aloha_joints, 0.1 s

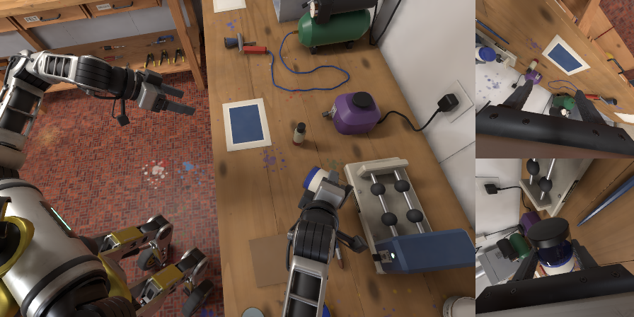R joints 97 82 -91 105 -100 48 107, 536 -393 147, 74 13 -66, -65 -12 -75, 63. L joints 97 35 -75 111 -107 72 -116, 491 18 222, 56 -43 -71, 36 90 -26, 82. Torso joints 379. Camera 292 -383 717, 28 33 -90, 62 -78 -9
[1.695, 0.604, -1.307, 1.944, -1.869, 1.250, -2.022, 0.74, 1.693, 1.432, -1.593, 1.832, -1.752, 0.840, 1.870, 0.57, 0.379]

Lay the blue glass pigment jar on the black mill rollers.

[1.686, 0.603, -1.302, 1.946, -1.875, 1.254, -2.023, 0.74, 1.771, 1.380, -1.648, 1.773, -1.773, 0.964, 2.090, 0.48, 0.380]
